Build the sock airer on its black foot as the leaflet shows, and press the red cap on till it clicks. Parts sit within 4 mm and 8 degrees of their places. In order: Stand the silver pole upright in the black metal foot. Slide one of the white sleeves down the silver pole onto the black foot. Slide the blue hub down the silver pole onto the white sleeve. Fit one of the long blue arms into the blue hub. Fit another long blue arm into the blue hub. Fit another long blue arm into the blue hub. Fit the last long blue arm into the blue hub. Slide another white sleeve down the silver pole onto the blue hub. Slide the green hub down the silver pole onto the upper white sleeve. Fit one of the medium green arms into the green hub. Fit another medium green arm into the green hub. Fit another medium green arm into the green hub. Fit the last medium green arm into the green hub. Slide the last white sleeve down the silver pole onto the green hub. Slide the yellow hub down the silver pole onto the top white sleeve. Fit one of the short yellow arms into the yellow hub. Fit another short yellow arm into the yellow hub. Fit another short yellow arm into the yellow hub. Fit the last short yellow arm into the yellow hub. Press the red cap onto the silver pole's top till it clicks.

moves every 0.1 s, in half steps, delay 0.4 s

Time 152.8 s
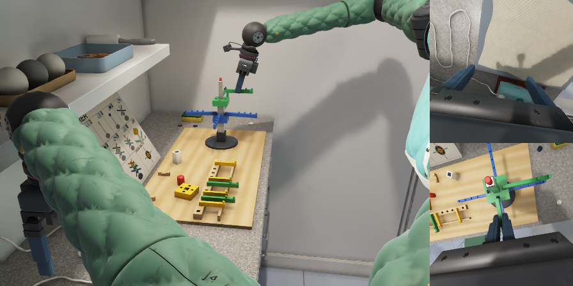C524 R518604608473596504516501599007e657530625 L439602378500600500487500401110e523562284

R501506499
R503508497
R503508497
R503508497
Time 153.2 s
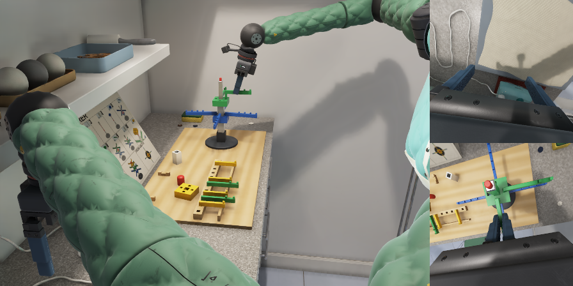C524 R517605609473596504516500599007e656530625 L439602378500600500487500401110e523562284

R503508497
R503508497
R501504499
hold
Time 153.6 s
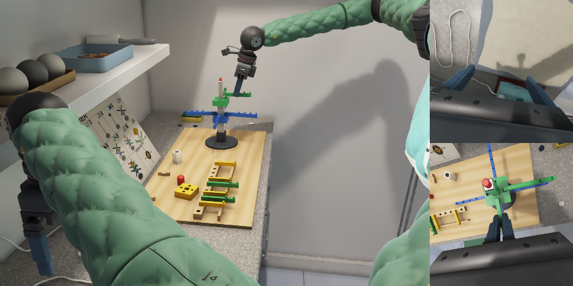C524 R517608609473596504516501599007e655530625 L439602378500600500487500401110e523562284

hold
hold
R503496497501500501513
hold
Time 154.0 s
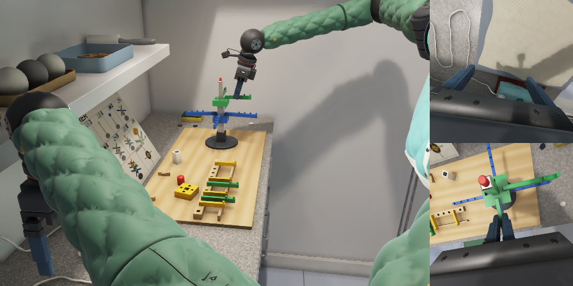C524 R517610609473596504516501599007e655531625 L439602378500600500487500401110e523562284

hold
hold
R503490497
R503478497
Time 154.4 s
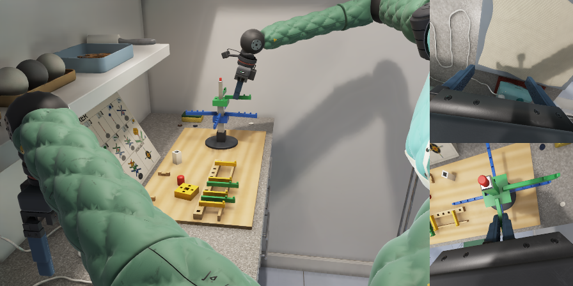C524 R517610609473596504516500599013e655531625 L439602378500600500487500401110e523562284

R503470489
R502470474
R501476459
R498486445
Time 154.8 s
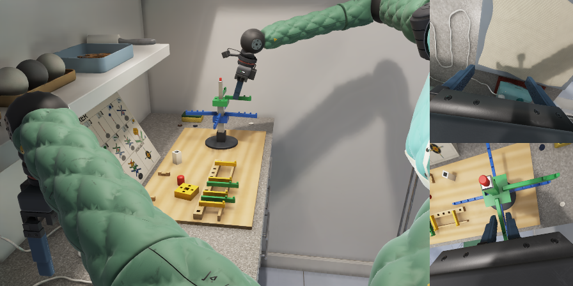C524 R517609609473596504516500599020e655530625 L439602378500600500487500401110e523562284

R495500431
R491512411
R488524400
R485534394
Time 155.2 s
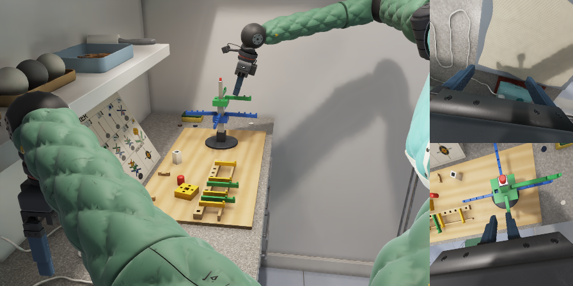C524 R517604604472596505516500599020e655530625 L439602378500600500487500401110e523562284

R485540389
R485542386e411538500
R485540389e409540496
R484538390e405546492
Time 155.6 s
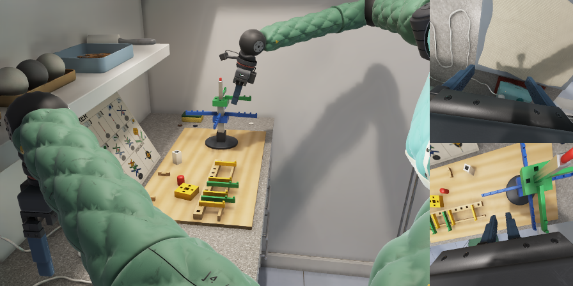C524 R514608584473596505516500599020e648533626 L438602378500600500487500401110e523562284

R488540388e402554486
R485538389e396554481
R485538386500498500500e393556475
R485536391e393552469
